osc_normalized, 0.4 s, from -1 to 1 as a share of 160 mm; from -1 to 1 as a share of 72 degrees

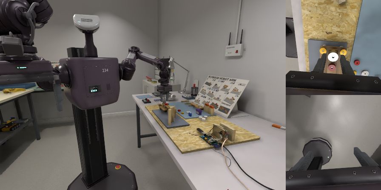R 425 -323 298, 0 0 -100, 0 -100 0, 110. L 166 514 107, 0 0 -100, 50 87 0, 37. Base. Camera 847 -339 410, -72 66 -23, 68 73 -3

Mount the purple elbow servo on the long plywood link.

[0.000, 0.000, 0.000, 0.000, 0.000, 0.000, -1.00, 0.348, 0.154, 0.165, 0.000, 0.000, 0.000, 0.42, 0.000, 0.000, 0.000]
